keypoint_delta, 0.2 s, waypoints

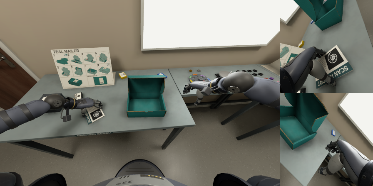R 285 408 334, 0 100 0, -35 0 94, 73, tips 15 3 124, 21 91 125, 4 91 125, -12 91 122, -28 92 108. L -314 548 327, -3 100 7, -81 2 -59, 96, tips 14 13 123, 21 -104 125, 4 -104 125, -12 -103 122, -28 -98 106. Base. Head 0 48. Camera 1410, 0 74 67, 100 0 0

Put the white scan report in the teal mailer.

R500500500501500496498500505t500500500i500500500m500501500r500500500l500500500 L493502480517499488479501504t501492502i500503502m500504500r500500500l500499500
